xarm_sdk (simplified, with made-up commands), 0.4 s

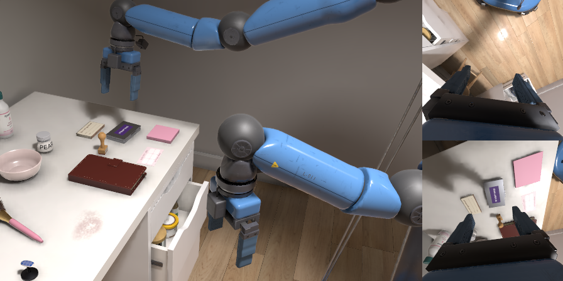R 527 -676 135, 14 11 -98, -63 77 0, 84. L 531 -44 111, 0 0 -100, 0 100 0, 94. Camera 889 472 700, -43 -74 -51, -88 47 6
right.set_servo_cartesian([527.2, -676.5, 134.5, -179.9, 10.0, -140.7])
right.set_gripper_position(760)
left.set_servo_cartesian([530.8, -44.5, 110.9, -180.0, 0.1, -180.0])
left.set_gripper_position(850)

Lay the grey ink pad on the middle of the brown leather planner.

right.set_servo_cartesian([527.6, -676.2, 95.8, -179.8, 10.0, -140.8])
left.set_servo_cartesian([530.6, -44.8, 72.5, -180.0, 0.1, -180.0])
